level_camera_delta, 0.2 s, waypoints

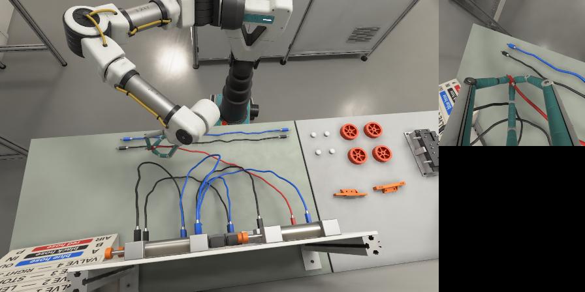R -190 808 314, -62 78 -3, 78 62 2, 8, tips 0 -12 196, 8 5 198, -8 5 198. Base. Camera 904, 6 93 37, 100 -6 0

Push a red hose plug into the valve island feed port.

R547448491500478503552t500529488i450476467m550477467 B500500500
